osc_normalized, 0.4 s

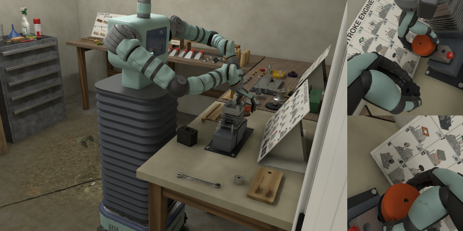R 506 109 124, -4 0 -100, 92 39 -3, 58, tips 14 6 105, 18 76 105, 4 77 105. L 424 220 191, 0 0 -100, -91 42 0, 23, tips 13 -22 105, 18 -57 105, 3 -58 105. Base. Camera 827 -1275 694, -41 82 -41, 89 46 3

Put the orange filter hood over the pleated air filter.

[-0.002, 0.004, 0.001, 0.000, 0.000, 0.000, -0.72, -0.005, -0.046, 0.000, 0.000, 0.022, 0.000, 0.000, 0.021, 0.000, 0.000, 0.000, 0.000, 0.000, 0.000, 0.000, 0.79, -0.006, 0.005, 0.000, 0.000, 0.000, 0.000, 0.001, -0.012, 0.005, 0.000, 0.000, 0.000]
